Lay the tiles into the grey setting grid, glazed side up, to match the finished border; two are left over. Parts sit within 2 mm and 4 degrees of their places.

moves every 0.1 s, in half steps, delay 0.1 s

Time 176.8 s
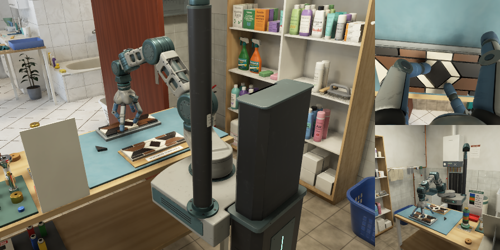C525 R422653598500600500400500507047t500467658i611500648m500533658r389500648e469561550

hold
R500494500
R500480500e508500499
R500468500t500494499i506500496m500506499r494500496
R500460500i509500493r491500493
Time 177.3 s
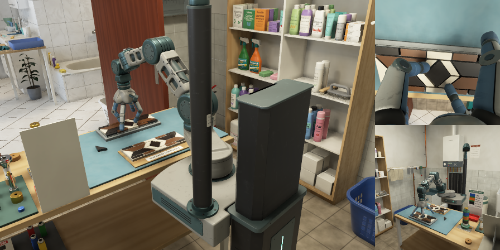C525 R422651598500600500400500507050t500465658i611500648m500535658r389500648e470561550

R498450499i510500492r490500492
R498438499t500499500i507500494r493500494
R501432498i505500496r495500496
R500438500
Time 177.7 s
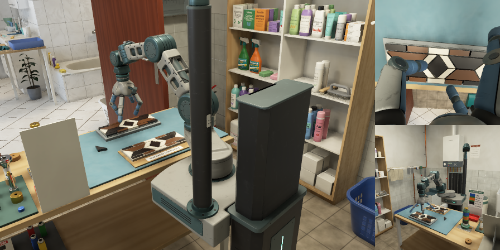C525 R422641598500600500400500507061t500460657i621500641m500540657r379500641e472558548

R500450500
R500466500
R500482500
R500494500
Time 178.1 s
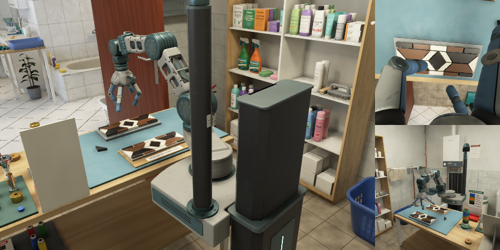C525 R422630598500600500400500507061t500460657i624500638m500540657r376500638e472556547

hold
R500500500
hold
hold
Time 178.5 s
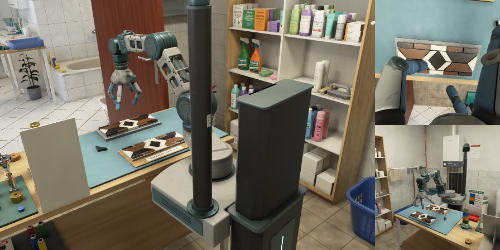C525 R422629598500600500400500507061t500460657i624500638m500540657r376500638e472556547

hold
hold
hold
hold
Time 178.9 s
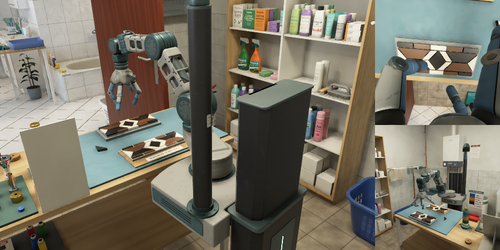C525 R422629598500600500400500507061t500460657i624500638m500540657r376500638e472556547

done
